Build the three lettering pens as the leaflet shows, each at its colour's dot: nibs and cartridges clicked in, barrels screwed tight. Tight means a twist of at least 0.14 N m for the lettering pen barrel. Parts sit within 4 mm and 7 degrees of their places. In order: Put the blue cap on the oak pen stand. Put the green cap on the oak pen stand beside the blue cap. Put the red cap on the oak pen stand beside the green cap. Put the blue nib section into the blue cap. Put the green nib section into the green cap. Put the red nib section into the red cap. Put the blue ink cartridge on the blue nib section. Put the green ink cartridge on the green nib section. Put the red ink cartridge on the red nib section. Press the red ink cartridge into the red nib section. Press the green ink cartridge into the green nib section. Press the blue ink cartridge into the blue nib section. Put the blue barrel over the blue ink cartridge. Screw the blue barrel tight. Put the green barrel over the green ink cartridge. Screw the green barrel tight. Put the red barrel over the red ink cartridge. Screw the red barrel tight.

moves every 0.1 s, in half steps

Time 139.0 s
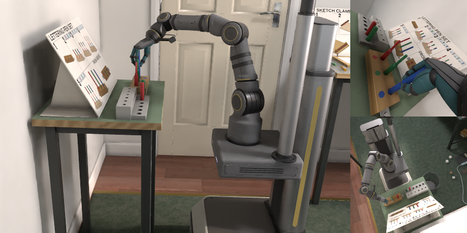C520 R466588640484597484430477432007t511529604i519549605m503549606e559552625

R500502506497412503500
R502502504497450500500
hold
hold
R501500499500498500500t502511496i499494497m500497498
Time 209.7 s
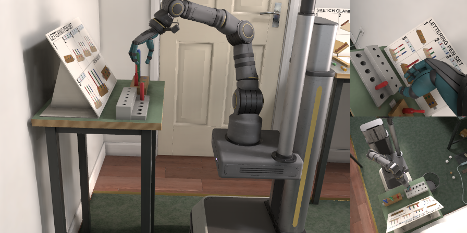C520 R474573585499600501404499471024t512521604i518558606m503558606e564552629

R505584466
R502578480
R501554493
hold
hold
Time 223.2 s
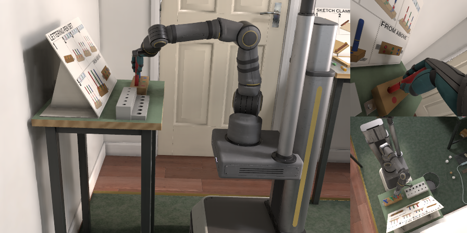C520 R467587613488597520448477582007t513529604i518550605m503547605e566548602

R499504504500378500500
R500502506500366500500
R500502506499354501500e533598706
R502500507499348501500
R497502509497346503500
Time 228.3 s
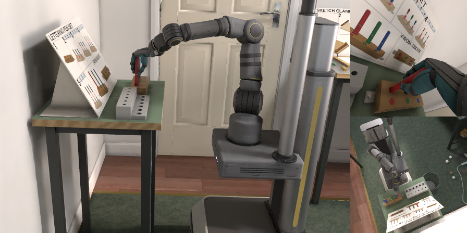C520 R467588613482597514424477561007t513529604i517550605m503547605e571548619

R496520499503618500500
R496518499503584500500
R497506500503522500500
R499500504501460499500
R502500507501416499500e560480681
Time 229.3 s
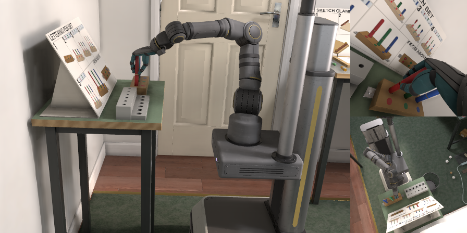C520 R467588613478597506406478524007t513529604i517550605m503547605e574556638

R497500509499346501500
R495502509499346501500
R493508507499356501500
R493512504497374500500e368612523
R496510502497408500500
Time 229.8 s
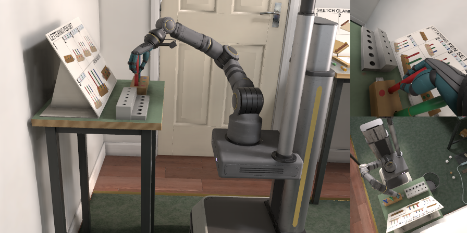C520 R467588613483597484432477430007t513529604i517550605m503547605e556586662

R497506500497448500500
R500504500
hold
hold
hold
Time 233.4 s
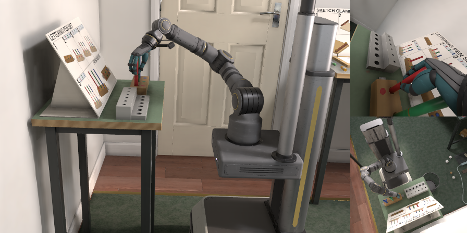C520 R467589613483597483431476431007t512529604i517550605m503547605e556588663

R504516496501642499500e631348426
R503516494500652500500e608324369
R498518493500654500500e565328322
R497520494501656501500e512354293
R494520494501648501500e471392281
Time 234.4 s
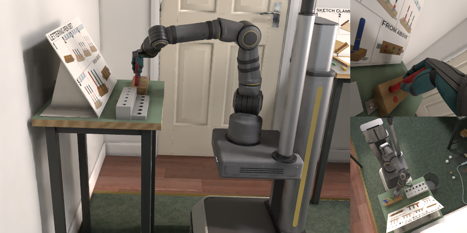C520 R467588612490597521459477588007t513530604i518551605m503547605e563549593

R499498504503472500500
R500498508501424499500e554480664
R500500508500402500500e559496708
R500502506500388500500
R503498506499372501500e556554708
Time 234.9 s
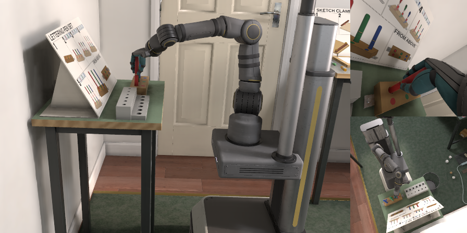C520 R467588613483597516425477563007t513529604i517551605m503547605e570549618

R502500507499360501500
R502498510499352501500
R499500510497348503500
R496502510496346502500
R493508507497352500500
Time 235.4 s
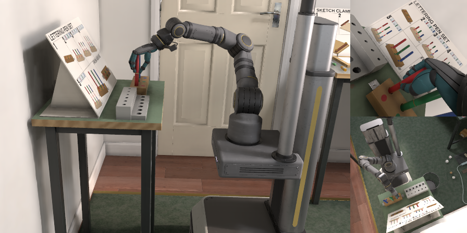C520 R467587613478597493408477468007t513530604i517551605m503548605e569573657

R493512504497368500500
R494512503497396500500
R497508503497436500500
hold
hold
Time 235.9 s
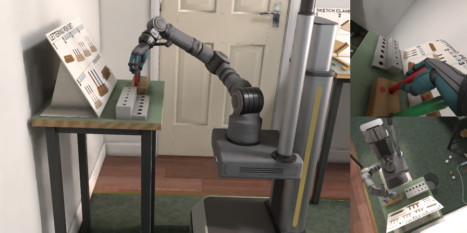C520 R467588613488597479449476417007t512529604i517550605m503548605e549590661

Rt501511497i500493498m500496499
Rt501508498i500495499m500497499
R500502500500502500500
R501510499500526500500
R503518497500556500500t501509497i499494498e564478514
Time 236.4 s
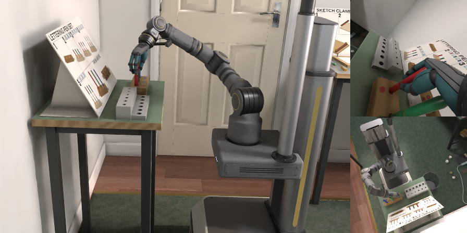C520 R467588613487597480447476418007t512529604i518550606m503548605e550589661

R503518497500596500500e606440504
R503516494500626500500t502511497i499493498m501496498e629390468
R503514494500644500500t502512496i500492497m501495498e631342412
R501516493500650500500i500491497e604324353
R500518492500652500500e556336308
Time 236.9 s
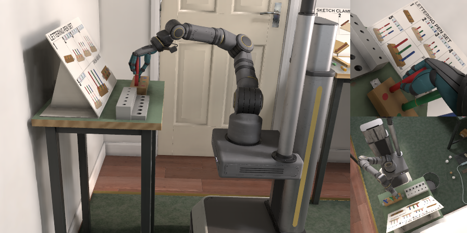C520 R467589613477597497404477485007t513530604i518551605m504548605e573567652

R496518493500654500500m500495497
R494518494501646501500
R493520496503636500500
R494518497503624500500
R496516499503614500500
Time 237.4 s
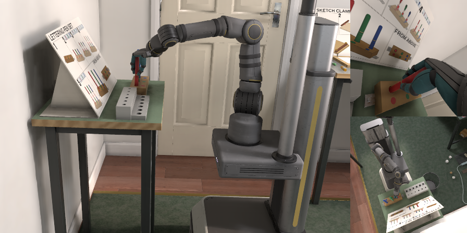C520 R467589613485597517436477574007t513530604i519550605m503547605e568547609

R494514497504588501500
R496504499503528500500
R499496501503466500500
R502494507500418500500e557478678
R502498504500398500500
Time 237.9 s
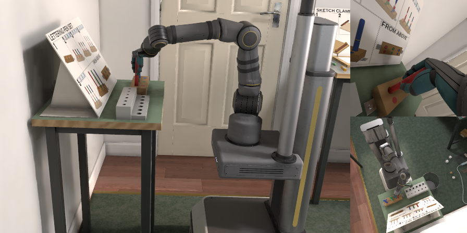C520 R467588613488597521448476582007t513529604i519550605m503547605e566548601

R502502504500384500500
R502502504500370500500
R500500506499358501500e532598704
R500498506499350501500
R499498507499346501500
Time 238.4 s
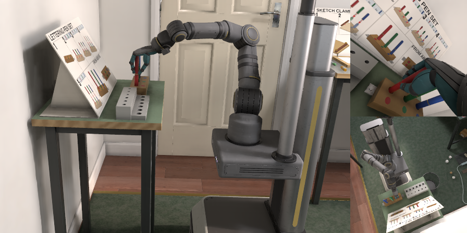C520 R467588613478597503403477508007t513529604i519550605m503547605e573561646

R496500507499346501500
R493508507497354500500
R493512504497370500500
R496516502497414500500
R500522500497482500500e482524505
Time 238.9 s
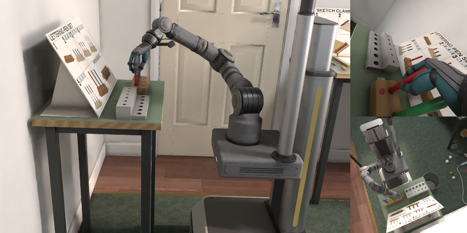C520 R467588613485597482439477424007t513529604i519550605m503548605e553589662

R503522500500554500500e560474507
R504518498500608500500e613416489
R504514496500636500500e632360443
R501516493500648500500e616326384
R500516492500654500500e578324331
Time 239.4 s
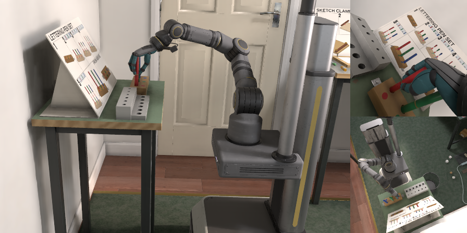C520 R467589613477597494406477476006t513530604i519550605m503548605e570571656

R497518492501656501500
R494518494501650501500
R494518497503638500500
R494518500503628500500
R497518500504618501500
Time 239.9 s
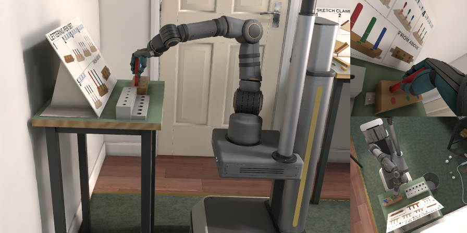C520 R467589613484597516430478568006t513530604i519550605m503547605e569548615

R496516499504608501500e425526277
R497508500504558501500e457524374
R497498503503496500500e503498508
R499496507501438499500e546478635
R500498508500408500500e561484697
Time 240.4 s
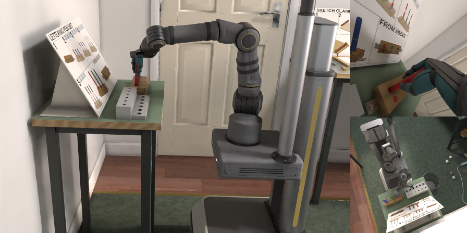C520 R467588613489597521453476585006t513530604i519550606m503547605e564548597

R500502506500394500500
R502502504499378501500e562540702
R503500506499364501500
R502498507499352501500
R500498508497348503500
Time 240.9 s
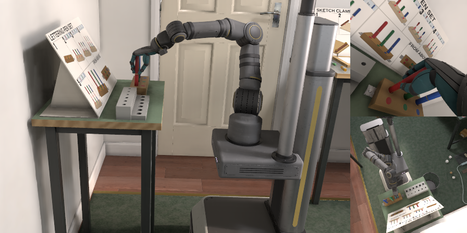C520 R468588613478597505404478517006t513530604i519550606m503547605e575557640

R496502510497348503500
R493506510497348500500
R492510506497362500500
R493512502497382500500
R497510500497420500500
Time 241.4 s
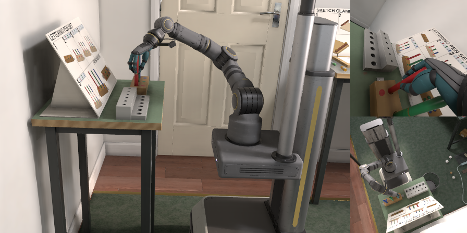C520 R467588613485597483435477428007t513530604i519550605m503547605e555586662

hold
R500504500500484500500
hold
hold
Rt501510497i499494498m501496499
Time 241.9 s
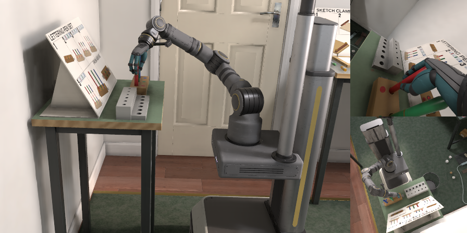C520 R467588613488597480450476417007t513529604i519550605m503547605e549589661

Rt501508497i499495498m501497499
hold
hold
hold
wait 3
R501512499500532500500t501511497m500496498e536494512
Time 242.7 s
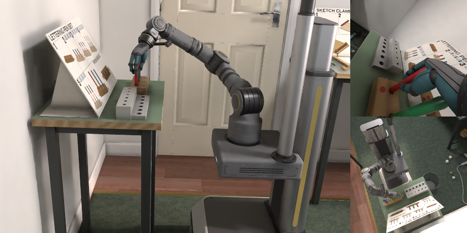C520 R467588613488597480449476417008t513529604i518550605m504548605e549589661

R503520500500566500500i499494498e575474517
R504520498500606500500t502512497e617430501
R504516496500630500500t502513496i499492497m500495498e635376457
R503516494500646500500t502514495i499490496m500494497e628336398
R501518493500650500500t502516494i499489496e596324341
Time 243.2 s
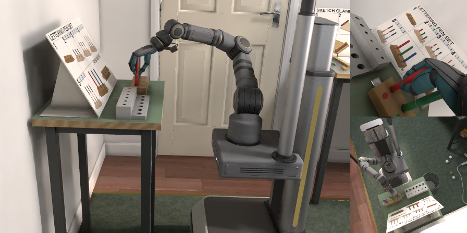C520 R468589613477597495405477479006t513530604i518551605m503547605e570573657

R498518493500652500500e545342302
R496520493501652501500t502515494
R491520495501644501500m501494497
R491522497503634500500
R494518500503622500500
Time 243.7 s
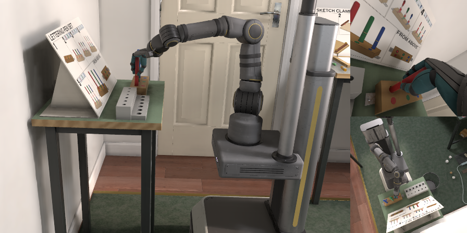C520 R467589613484597516432477570006t513530604i518550605m503547604e570548616

R496516499504612501500
R496512499504576501500
R497502500503514500500
R500496506501454499500
R502496507500412500500e558482688
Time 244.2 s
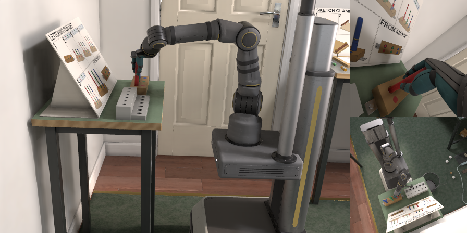C520 R467588613489597521451476584006t514530604i518550605m503547604e563549595

R502498504500394500500
R500502503500378500500
R502500504499364501500
R502500507499352501500e525608703
R500498508499348501500
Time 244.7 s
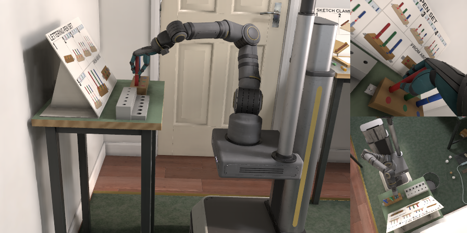C520 R468588613478598503403478512006t514530604i518551605m503547605e574557640

R496498507499346501500
R493502507497346503500
R493508504496358502500
R494514503497376500500e370606517
R497520500499434501500
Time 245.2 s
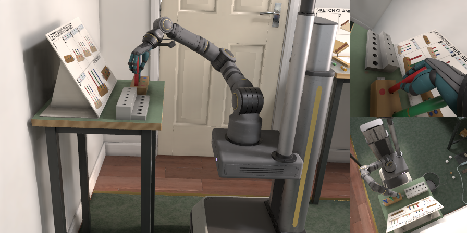C520 R467588614485597482438477425006t514530604i518551605m503547605e555587662

R500526500500504500500
R504524498500574500500
R504526496501618499500e625396476
R503526494501642499500e631348426
R501526493500652500500e606324366
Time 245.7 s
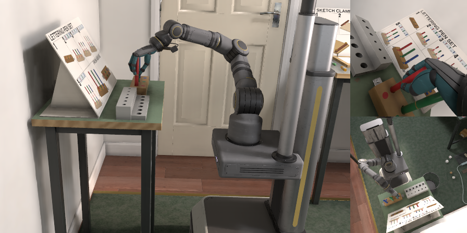C520 R468589613477597493407476472006t512530603i518551605m503548605e567577659

R498528493500654500500
R496528496500656500500
R494530497501650499500
R493530499503642500500
R494530500504630498500
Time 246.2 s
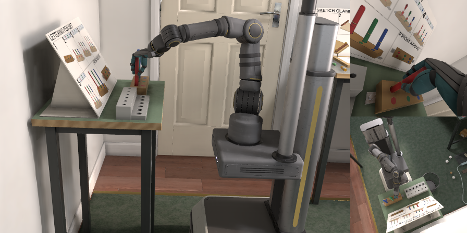C520 R467589613482597515429477566006t511531603i518550605m503549605e571549621

R496528502504620498500
R496524502503600500500e423536297
R496516502503566500500
R496506502501524499500
R499498504500476497500
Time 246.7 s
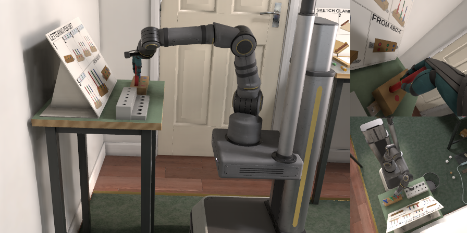C520 R467589612493597523470476592006t511531603i518551606m503548605e559552586

R502494507501438499500
R503498508500412500500e564472699
R500504506500398500500m500495498e555500729
R499506504497386500500
R502500504499370501500
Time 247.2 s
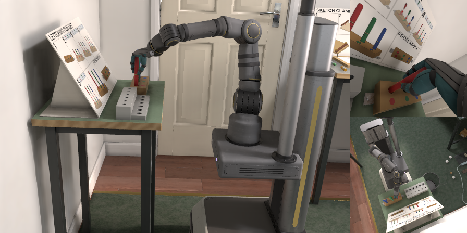C520 R467588613482597514419477554006t512531603i518552606m503547605e570549621

R502500507497358500500e532600704
R500500508499350501500t502515495
R497500509499348501500
R495502509496348502500
R493508507497354500500
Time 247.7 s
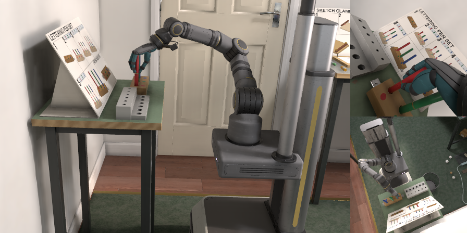C520 R467587613479597490413477456006t512531604i518551606m502547605e567575659

R493514504497370500500
R496518502497412500500e402578504
R500524500497478500500t501515494e472538506
R503524500499546499500e544492512
R504526498501602499500e605432500
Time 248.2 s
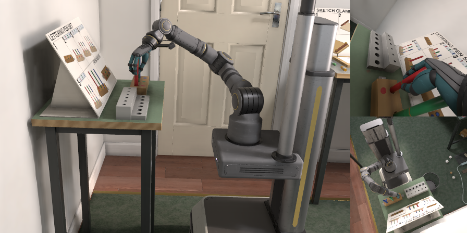C520 R467589614483597483431476432006t510531604i518551605m502547605e553591663

R503528494501634499500e629374463
R501528493499648499500t505514495e619334409
R500530494499654499500e583320355
R497530494499656499500
R496530496501646499500
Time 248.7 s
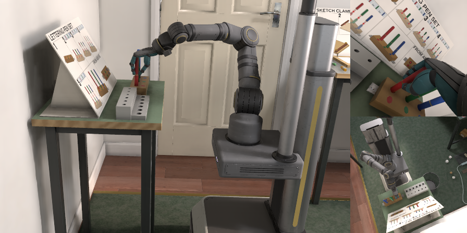C520 R468589613477597506406476525005t509532603i518551605m502549606e573561645

R494530500501624499500
R496532502501600499500
R496534504501586499500
R497532503501572499500
R497530503501550499500
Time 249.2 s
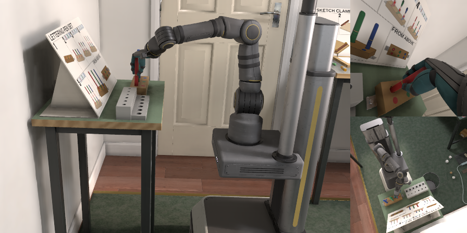C520 R467589612485597519440476576005t509532603i518551605m502549606e567547611

R499530504
hold
hold
hold
R499528507499528499500
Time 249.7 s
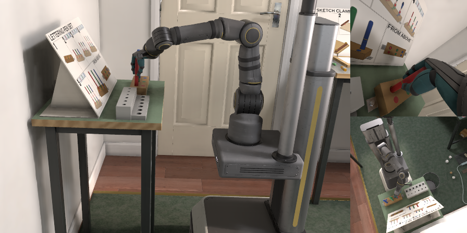C520 R467589612486597521446475580006t510532603i518551605m502549605e566547602

R497528506499550499500
R497530503501552499500
R497530503501534499500
R499530504500516497500
hold
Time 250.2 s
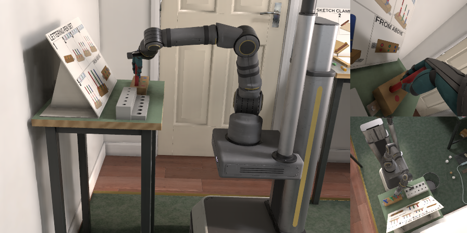C520 R467589612491597523466475591005t510532603i518551605m502548605e561552584

hold
hold
R497522506
R497514506t503511496i499491497m501495498
R499508504t501504499i500497499m500498499
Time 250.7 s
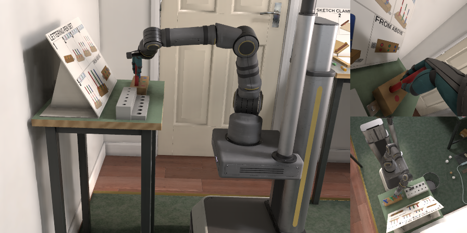C520 R467589612492597523466476591006t510531603i519551606m503548605e560552584

R499502504t500499500i500501500m500501500
R499500504t500499500i500502500m500501500
R499498504t500498500i499502500m500502500
R499498504500498500500t500498500i500502500m500502500
R500494503500492500500t501495500i500505500m500508500
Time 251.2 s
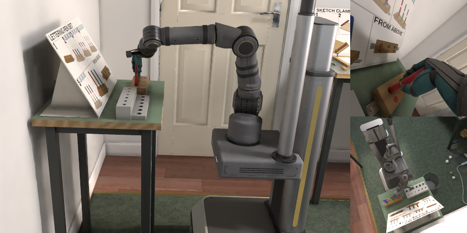C520 R467588613492597523466476591012t510528604i519555606m502551606e560552584

R500488503500484500500t502494500i500506499m501508499
R500484503500480500500i499503500
R500488503500482500500t502497501i499500500m501501500
R499496501500490500500
R499502501e503496517
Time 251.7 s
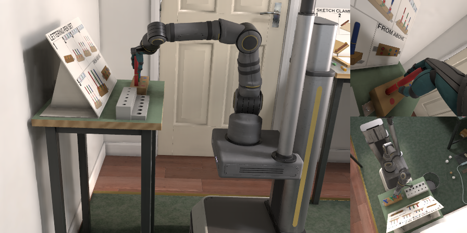C520 R467585613490597522456476587023t512522605i518558605m503557605e564550590

Ri500499500e500498508
hold
hold
R500478500
R500452500
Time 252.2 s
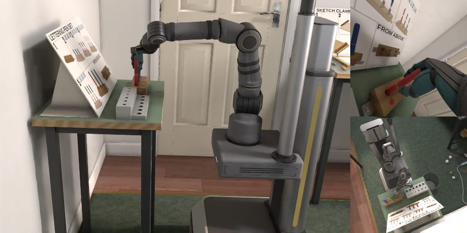C520 R467583613490597522456476587022t512522605i518557605m503557605e564549591

R500428500
R500416503
R507412507501496499500
R514414511501492499500t500498500i500502500m500502500
R517436514503480494500t500492500i500507500m500507500
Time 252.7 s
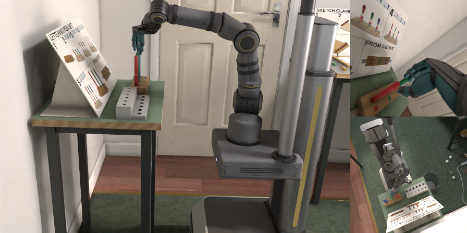C520 R468565613490597522454476585024t512521605i518558606m503558605e562550590

R517462514504468493500t500491500i500508500m500508500
R514484514505460489500e524486611
R513494512505456489500m500503500e517494633
R513498512504456487500
R516496515505454489500
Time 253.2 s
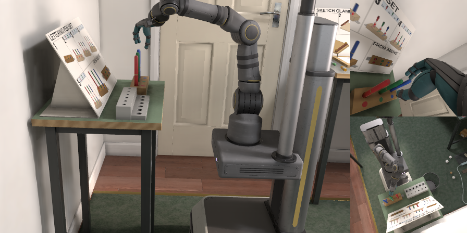C520 R472561616491597522430478568040t512513605i518565606m503565605e566548611

R520498516505454489500
R520498516505454489500
R520500516505456489500
R520500516505456489500
R520500516505456489500
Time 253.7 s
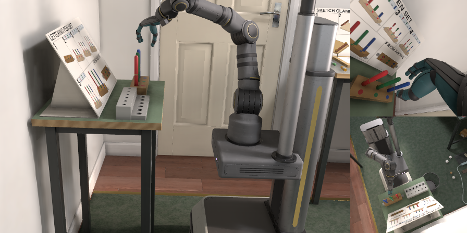C520 R476560619491597523410482540040t512513605i518565606m503565605e569552629

R522500518504456487500
R522500515504456487500
R522502515504454487500
R522502515505454489500
R520502516505454489500
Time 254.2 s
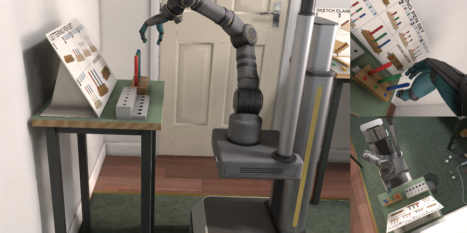C520 R481560622491597524401489509040t512513605i518565606m503565605e571557640

R520500516505456489500
R520500516504456487500
R520500516504456487500
R519500515505456489500
R517502514504462490500
